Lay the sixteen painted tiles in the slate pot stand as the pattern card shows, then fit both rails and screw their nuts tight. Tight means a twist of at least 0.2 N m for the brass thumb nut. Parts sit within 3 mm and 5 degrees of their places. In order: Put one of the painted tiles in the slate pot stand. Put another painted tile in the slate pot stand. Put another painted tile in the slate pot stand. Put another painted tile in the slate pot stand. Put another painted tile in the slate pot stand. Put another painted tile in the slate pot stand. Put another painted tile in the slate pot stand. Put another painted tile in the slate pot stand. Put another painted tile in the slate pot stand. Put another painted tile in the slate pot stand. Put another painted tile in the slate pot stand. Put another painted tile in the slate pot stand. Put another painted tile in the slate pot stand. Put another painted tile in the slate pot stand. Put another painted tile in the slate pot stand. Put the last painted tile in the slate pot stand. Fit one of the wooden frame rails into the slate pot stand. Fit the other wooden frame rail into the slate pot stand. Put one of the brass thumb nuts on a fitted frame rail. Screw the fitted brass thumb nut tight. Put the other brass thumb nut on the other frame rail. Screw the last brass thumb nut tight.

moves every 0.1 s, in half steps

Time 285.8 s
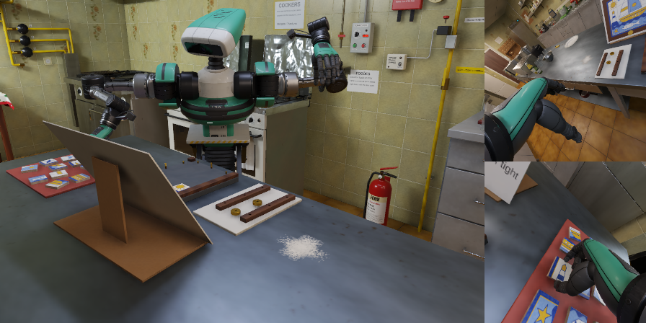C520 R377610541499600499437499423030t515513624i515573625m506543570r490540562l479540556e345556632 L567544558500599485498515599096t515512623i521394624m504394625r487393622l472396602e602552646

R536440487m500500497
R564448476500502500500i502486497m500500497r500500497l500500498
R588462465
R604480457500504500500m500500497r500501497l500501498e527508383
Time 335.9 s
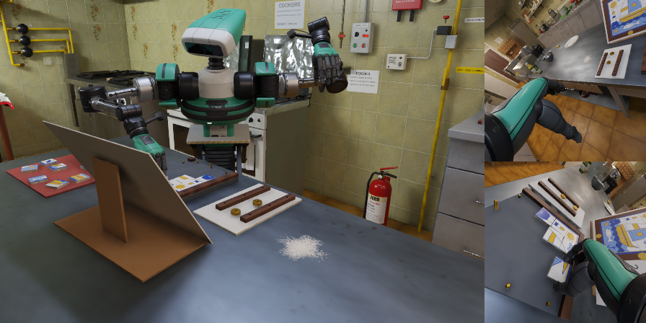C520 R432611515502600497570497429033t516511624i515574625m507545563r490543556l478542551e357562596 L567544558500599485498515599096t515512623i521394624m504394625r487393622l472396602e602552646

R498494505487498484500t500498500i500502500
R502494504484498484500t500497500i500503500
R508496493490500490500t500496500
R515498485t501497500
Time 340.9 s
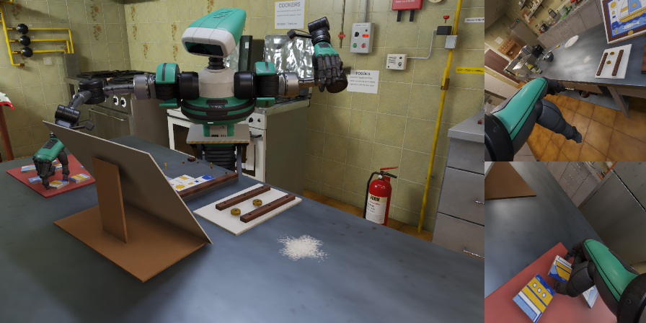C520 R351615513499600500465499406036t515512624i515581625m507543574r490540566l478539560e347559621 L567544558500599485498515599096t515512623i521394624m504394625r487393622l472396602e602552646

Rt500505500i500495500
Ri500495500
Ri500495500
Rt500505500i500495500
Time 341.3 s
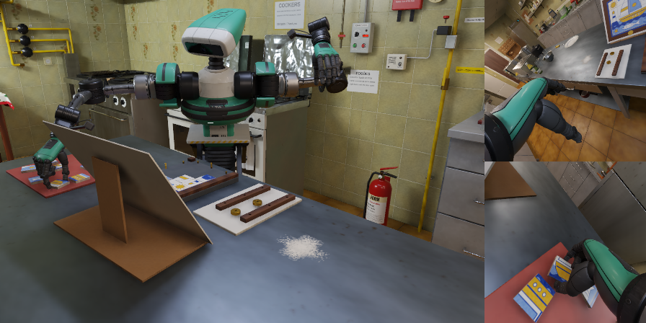C520 R352615514500600500465500406032t515513624i515576625m507543574r490540566l478539560e347559621 L567544558500599485497515599096t515512623i521394624m504394625r487393622l472396602e602552646

Ri501500500
Ri501496500m500500499r500500499
Rt501510499i501491498m500500497r500500497l500500498
R499504498t501515499i501487498l501500497
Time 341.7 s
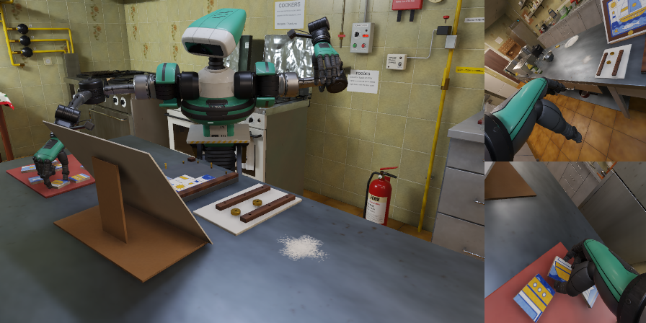C520 R352615514500600500465500406031t515513624i515574625m507543572r490540565l478539558e347559621 L567544558500599485498515599096t515512623i521394624m504394625r487393622l472396602e602552646

R499486498m500500497r500500497
R502464499t501515498i501489498m500500497r500500497l501501497
R517446502498502501500t501514498i501487498m500500497r500500497
R541440505498504501500m500500497r500500497l500500498
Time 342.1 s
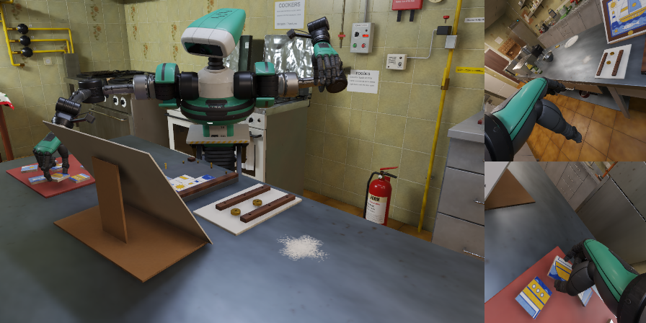C520 R354607514499600499464499407029t515515624i515575625m507543569r490540561l479540555e347558621 L567544558500599485498515599096t515512623i521394624m504394625r487393622l472396602e602552646

R576446509500508500500m500500497r500500497l500500498
R603460510500510500500
R619480510500512500500m500500497r500501497l500501498
R627494510502514499500
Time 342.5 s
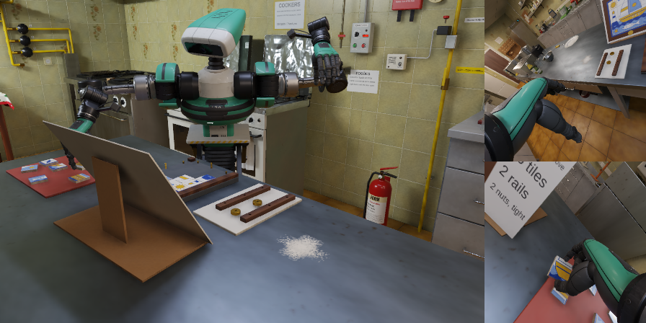C520 R376600516499600498456498410029t515515624i515575625m507543565r490541558l478540553e348559617 L567544558500599485498515599096t515512623i521394624m504394625r487393622l472396602e602552646

R627500510502514499500e517506440
R625500511500512500500m500501498r500501499l500501499
R625498511500512500500
R628500512502514499500
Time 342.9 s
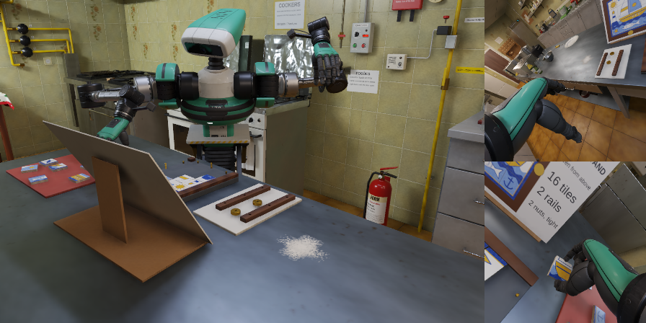C520 R403600519499600498448498415030t515515624i515575625m507544563r490542557l478541552e353561602 L567544558500599485498515599096t515512623i521394624m504394625r487393622l472396602e602552646

R627500510502514499500m500501499r499501499
R627500510500512500500e566508409
R625502511500512500500e579504411
R625500511502514499500e590502414
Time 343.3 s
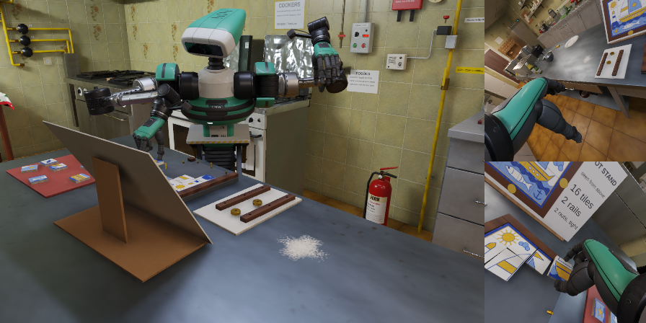C520 R430600522499600498439498421030t515515624i515575625m507545562r489542556l478542551e368563583 L567544558500599485498515599096t515512623i521394624m504394625r487393622l472396602e602552646

R628500512502514499500e595478420
R626502513502512499500e603450430
R619500513500512500500e602440444
R609504511500512500500e602444458
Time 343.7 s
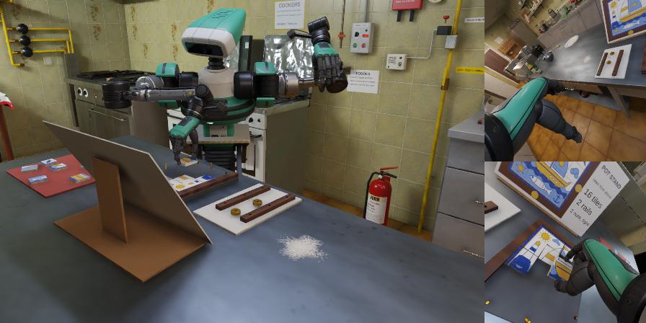C520 R457600524498600498432497427030t515515624i515575625m507545562r489542556l478542551e390554568 L567544558500599485497515599096t515512623i521394624m504394625r487393622l472396602e602552646

R580518509500508500500e581460474
R548526504502504499500e548480487
R520520503e522494495
R505506502499500498500
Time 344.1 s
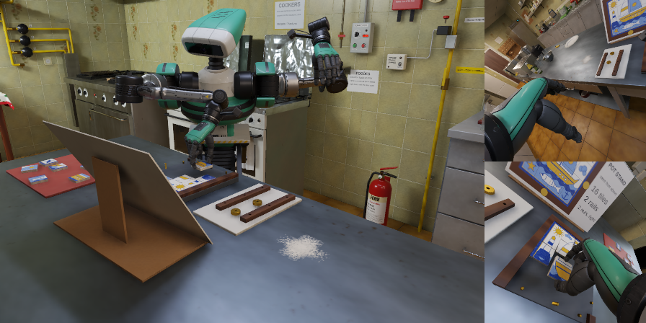C520 R466605525498600499429497429030t515515624i515575625m507545562r489542556l478542551e403549565 L567544558500599485498515599096t515512623i521394624m504394625r487393622l472396602e602552646

R498500501 L498498501
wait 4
R500498500
hold
hold
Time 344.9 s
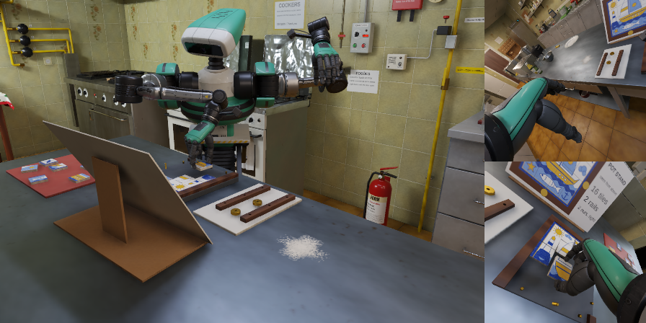C520 R466605525498600498429497429030t515515624i515575625m507545562r489542556l478542551e402549565 L567544558500599485498515599096t515512623i521394624m504394625r487393622l472396602e602552646

hold
R498510501e498498501
R496522500499500498500e498496501
R497526499e498494501
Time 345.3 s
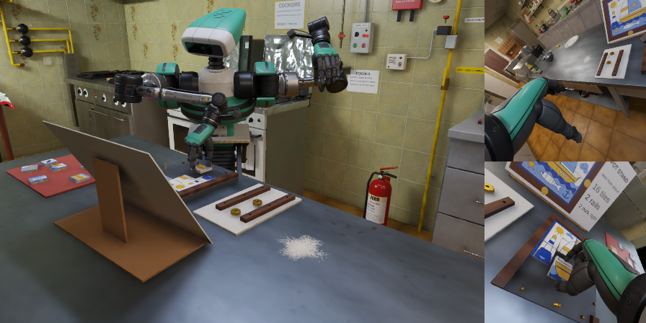C520 R466608525499600498429497429030t515515624i515575625m507545562r489542556l478542551e402549565 L567544558500599485498515599096t515512623i521394624m504394625r487393622l472396602e602552646

R499524498e506496499
R503516496
R504508495
R504504498
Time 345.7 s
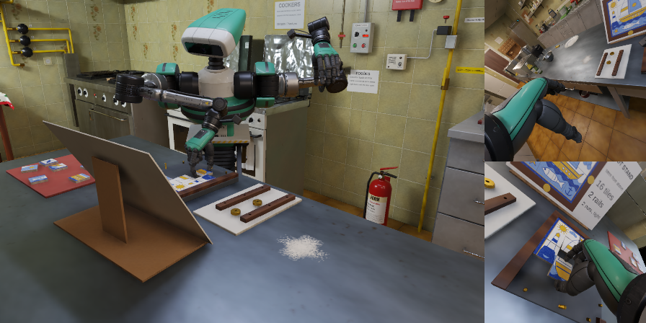C520 R466611524499600498429498429030t515515624i515575625m507545562r489542556l478542551e403548565 L567544558500599485498515599096t515512623i521394624m504394625r487393622l472396602e602552646

hold
hold
R497498499498502501500t500510499i502490498
R497498499497502504500t500503500i501496500
R499496503493500508500t500499500i500501500e511490499
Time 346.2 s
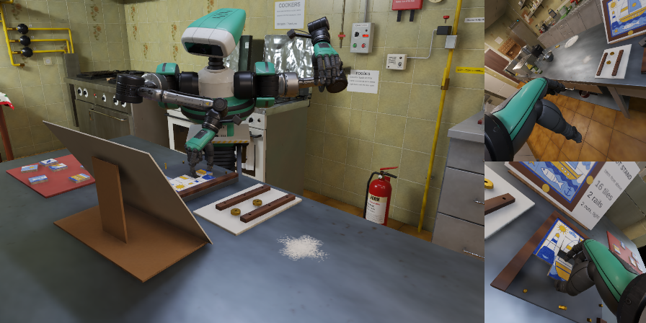C520 R466611524498600497429496430031t515514624i515575625m507545562r489542556l478542551e404549564 L567544558500599485498515599096t515512623i521394624m504394625r487393622l472396602e602552646

R500492504491500512500t500499500i499501500e518476499
R500492504488500516500t500498500i500502500e525468500
R499492503488500516500t500498500i500502500e530462502
R493494495491500509500t500496500i500506500m500499502r500499501l500499501e516464505
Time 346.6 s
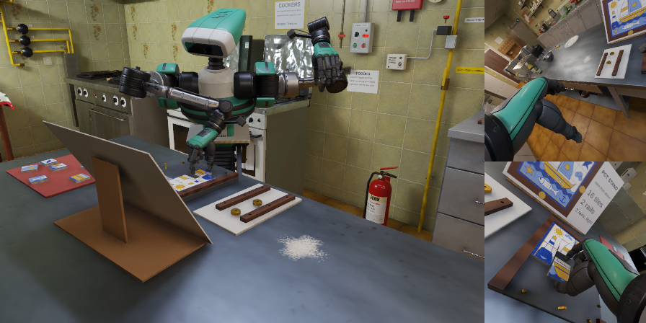C520 R465610525489599489430485430034t515513624i515577626m507545562r489542556l478542551e409542564 L567544558500599485498515599096t515512623i521394624m504394625r487393622l472396602e602552646

R484498484t500498500i500505500m500499505r501497503l500499504e500480504
R480500479t500501500m500499506r500498506l500499503
R480500479t500502500m500500506l501498504
R487498484m500500506r500500503l501498503
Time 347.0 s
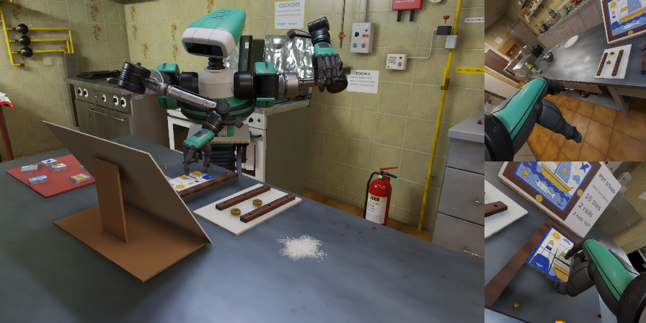C520 R462609521487598487430481431037t515511624i515582626m507544569r490540561l478540555e407540565 L567544558500599485498515599096t515512623i521394624m504394625r487393622l472396602e602552646

R493498492m500500505r500500502l501499503
R500498500r500500502
R505496504m500500502r500500502l501500502
R500478504502500499500t500502500r500500502
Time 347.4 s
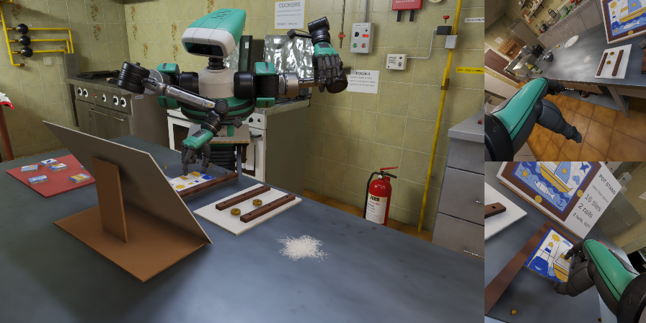C520 R461609520487598487430481431037t515511624i515582626m507544574r490540564l479539558e407540565 L567544558500599485497515599096t515512623i521394624m504394625r487393622l472396602e602552646

R490460503504500495500r500500502
R460456506511500487500l500500501
R427464508522500479500e400486534
R397480511533500468500e371500552
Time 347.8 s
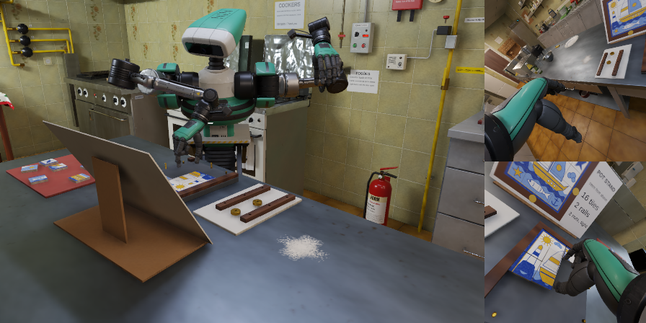C520 R454601521495600496429494430036t515512625i515582626m507544574r490540566l479539560e395537569 L567544558500599485498515599096t515512623i521394624m504394625r487393622l472396602e602552646

R384494513534500463500e366518567
R407506510527500469500
R442514507519500480500
R476510502
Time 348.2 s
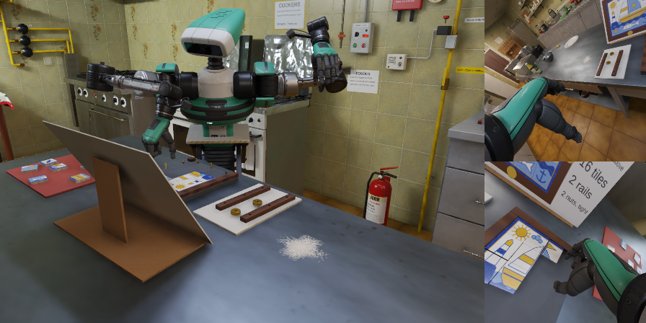C520 R435602524517597517431524432036t515512625i515582626m507544574r490540566l479539560e373541581 L567544558500599485498515599096t515512623i521394624m504394625r487393622l472396602e602552646

R494504501
R500500500
hold
hold
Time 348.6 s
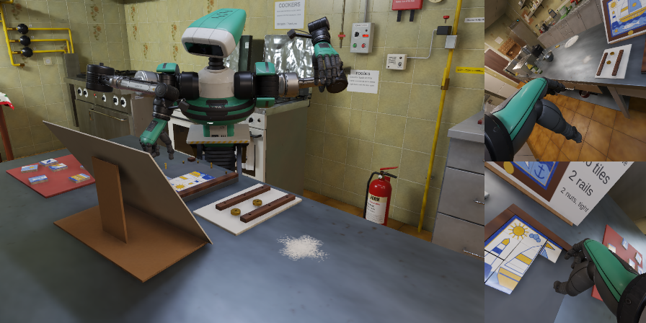C520 R434602524518597518431525432036t515512625i515582626m507544574r490540566l479539560e372542581 L567544558500599485497515599096t515512623i521394624m504394625r487393622l472396602e602552646

hold
R500516500502502499500t500496500i500503500
R500530500t500495500i500504500
R499532498t500496500
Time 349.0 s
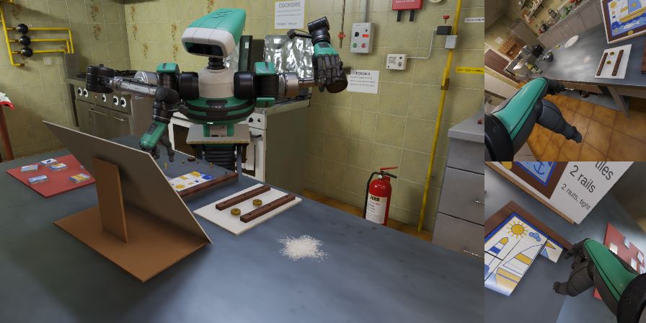C520 R434605524518597518431526433040t515509625i515585626m507544574r490540566l479539560e372543581 L567544558500599485498515599096t515512623i521394624m504394625r487393622l472396602e602552646

R500524500
R503512496
R508502493
R510500492
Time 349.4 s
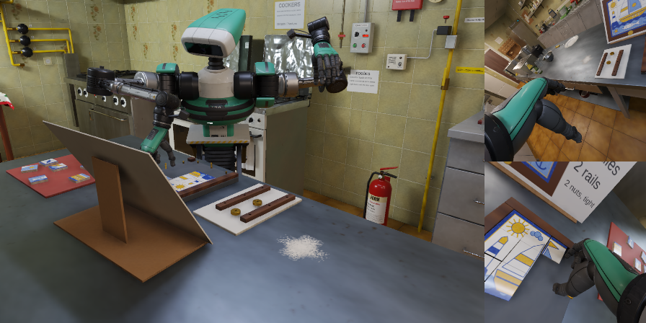C520 R435609523518597518431526433042t515508625i515586626m507544574r490540566l479539560e373544580 L567544558500599485498515599096t515512623i521394624m504394625r487393622l472396602e602552646

R510500492
hold
hold
R496500502i501501500
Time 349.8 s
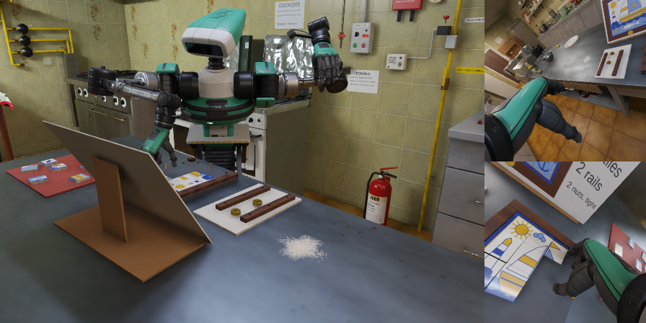C520 R436609523518597518431526433042t515508625i514586626m507544574r490540566l479539560e374544579 L567544558500599485498515599096t515512623i521394624m504394625r487393622l472396602e602552646

R494496506
R489478506
R485460506e488478516
R460458510499502503500
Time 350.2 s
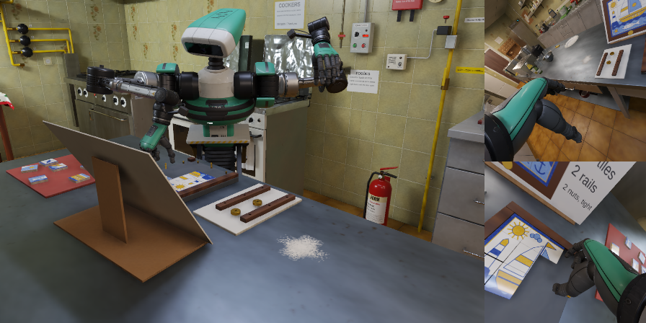C520 R434604523518597518431526433043t515507625i515587626m507544574r490540566l479539560e372542581 L567544558500599485498515599096t515512623i521394624m504394625r487393622l472396602e602552646

R432468517497506504500
R401484523496508505500
R378494528494510506500
R370500530495510507500
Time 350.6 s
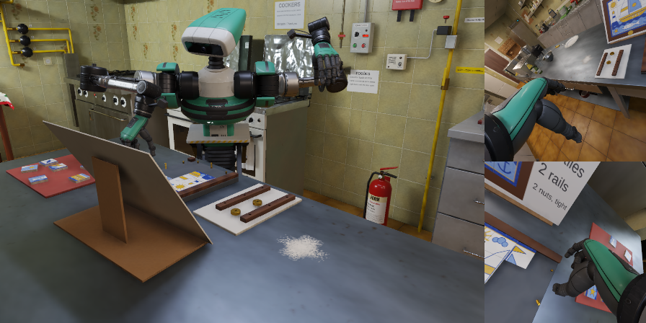C520 R414600528516598514426521436043t515507625i515587626m507544574r490540566l479539560e360544594 L567544558500599485498515599096t515512623i521394624m504394625r487393622l472396602e602552647

R371500532495510507500
R371500532495510507500i500499500
R371498532496510509500
R371500532498510508500
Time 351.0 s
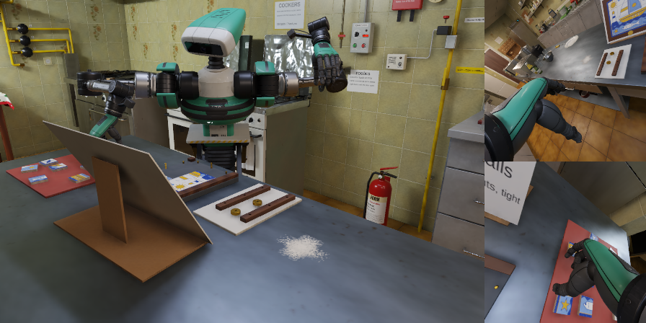C520 R386600534512599509421515441043t515507625i515586626m507544574r490540566l479539560e349551614 L567544558500599485498515599096t515512623i521394624m504394625r487393622l472396602e602552647

R372500529495510507500
R370500530495510507500
R370498530496510509500e495532574
R372498529496510509500e501534564
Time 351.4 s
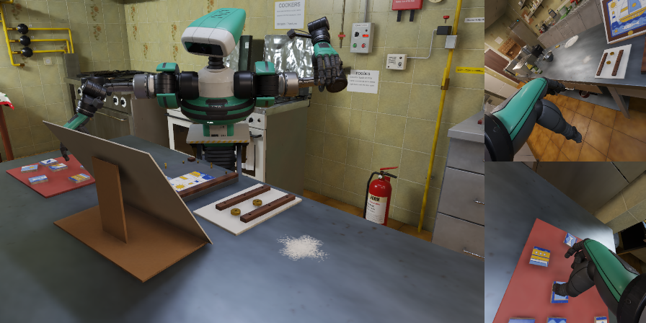C520 R357600540508600505416509446043t515507625i515586626m507544574r490540566l479539560e345558632 L567544558500599485498515599096t515512623i521394624m504394625r487393622l472396602e602552646

R372500529496512509500e504534553
R372498529496512509500e503522546
R373504531496510509500e504514541
R378524531496510509500e505514534
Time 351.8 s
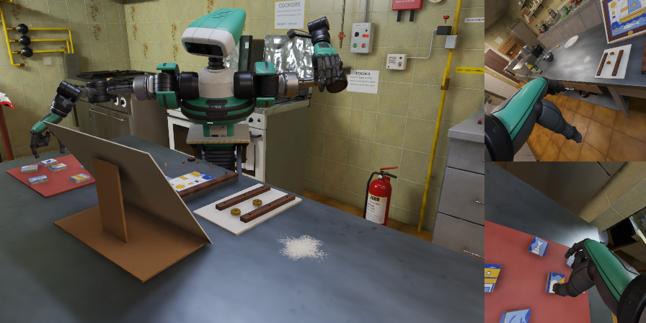C520 R329601546503600502412503453043t515507625i515586626m507544574r490540566l479539560e346563642 L567544558500599485498515599096t515512623i521394624m504394625r487393622l472396602e602552646

R388540525497508506500e505512525
R418546517498506505500e502506512
R449538512498504505500e502506508
R478522505497502504500e501504506
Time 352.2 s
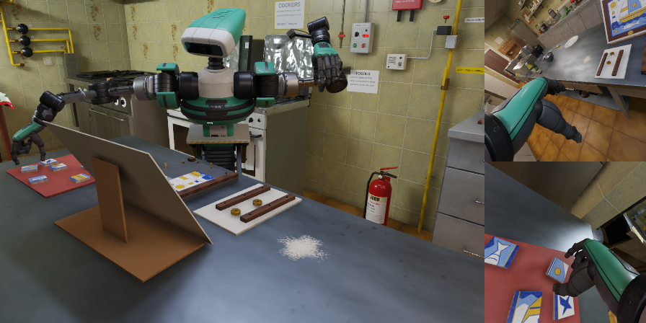C520 R311609550499600501410500457043t515507625i515586626m507544574r490540566l479539560e346565646 L567544558500599485498515599096t515512623i521394624m504394625r487393622l472396602e602552646

hold
R502500499
hold
hold
hold
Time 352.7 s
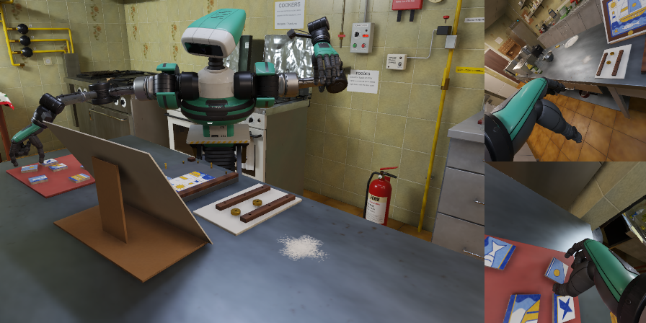C520 R310610550498600500410499457043t515507625i515586626m507544574r490540566l479539560e347565646 L567544558500599485498515599096t515512623i521394624m504394625r487393622l472396602e602552646

hold
R502500499
hold
R499500498
hold
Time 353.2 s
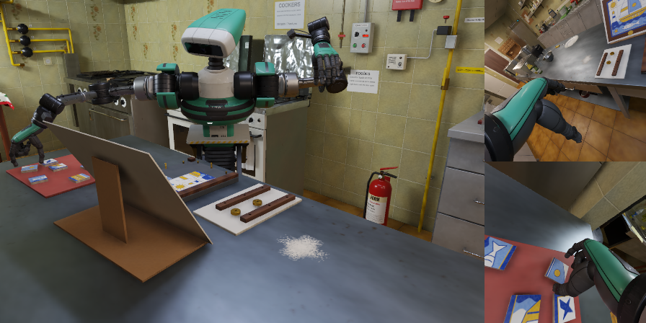C520 R310610550498600500410499457043t515507625i515586626m507544574r490540566l479539560e346565646 L567544558500599485498515599096t515512623i521394624m504394625r487393622l472396602e602552646

R500500500
Rt500502500i500498500
R500508500t500504500i500496500
R498518501i500496500
R498524501t500504500i500496500
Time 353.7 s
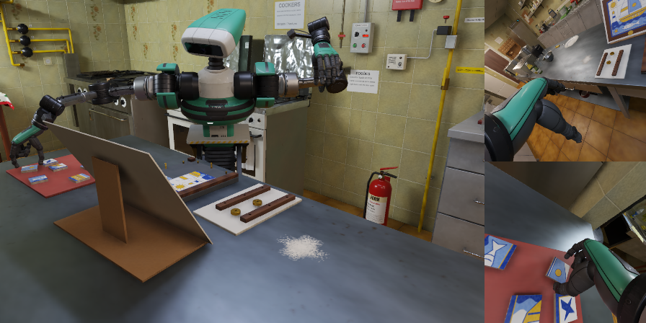C520 R310612550498600500410499457038t515510625i515583626m507544574r490540566l479539560e346565646 L567544558500599485498515599096t515512623i521394624m504394625r487393622l472396602e602552646

R500526500t500503500i500495500
R500516500t500503500i500495500
Rt501504500i500495500
Rt501504500i500495500
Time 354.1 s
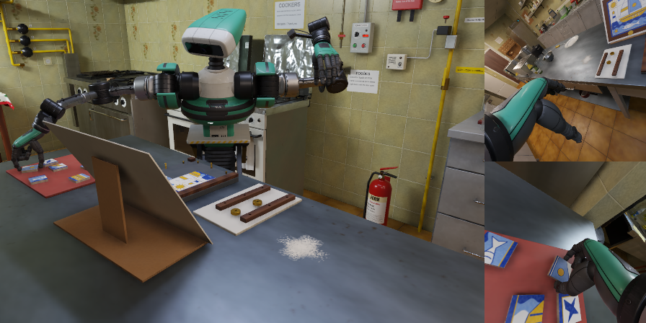C520 R310615550499600500410499457033t514513624i515577626m507544574r490540566l479539560e346565646 L567544558500599485497515599096t515512623i521394624m504394625r487393622l472396602e602552646

Rt501504500i500495500
Rt501502500i500498500
Rt501507500i500494499m500500499r500501499l500501499
R500508500t501513499i501489498m500500497r500500497l501500497
R500506500t501514499i501488498
R498488501t501515498i501487497m500500497r500500497l501500497
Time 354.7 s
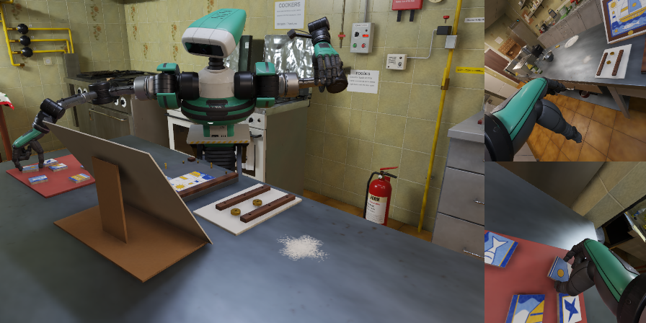C520 R310615550499600500410499457031t514513624i515574625m507544572r490540564l479539557e346565646 L567544558500599485497515599096t515512623i521394624m504394625r487393622l472396602e602552646

R500466500t502515498m500500497r500500497l501500497
R518446495501498502500t502515498m500500497
R542438493500496500500i502487498m500500497r500500497l500500498
R573446487500494500500
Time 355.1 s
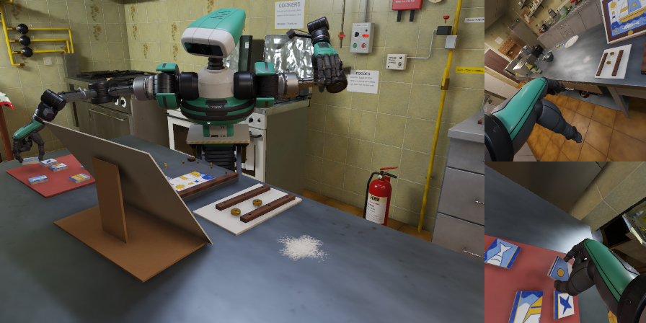C520 R314605549499600500410499456030t515514624i515574625m507544568r490540560l479539554e346564646 L567544558500599485498515599096t515512623i521394624m504394625r487393622l472396602e602552646

R599462480500494500500t500514498m500500497r500501497l500501498e499500489
R615480476500492500500e497498479
R619492476500492500500i501486497m500500497r500501498l500501498e496490472
R622500477502492499500e495482462
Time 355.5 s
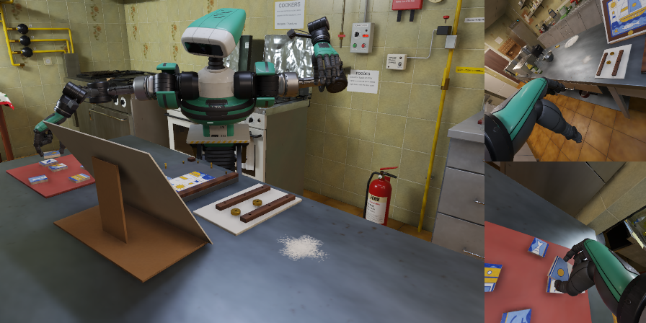C520 R337600545498600499413498451030t514515624i515575625m507544565r490541558l479540552e346563642 L567544558500599485498515599096t515512623i521394624m504394625r487393622l472396602e602552646

R624502477502490499500m500501498r500501499l500501499
R624500477502490499500
R624500476499492498500
R622500477499492498500m500500499r499501499l500501499
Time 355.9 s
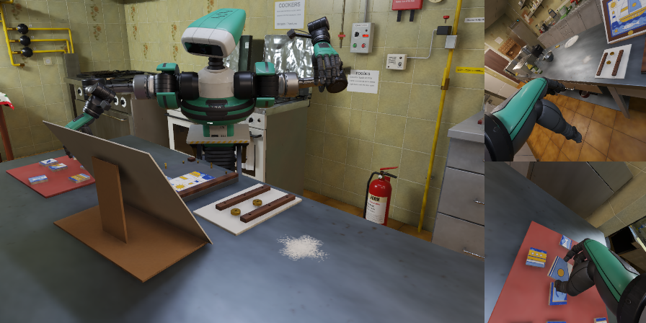C520 R364600540498600499416497446030t514515624i515574625m507545563r490541557l479541551e346558630 L567544558500599485497515599096t515512623i521394624m504394625r487393622l472396602e602552646

R622500477502490499500
R622500477502490499500e518462408
R622500477501490497500e528460405
R622498477499492498500e538458404
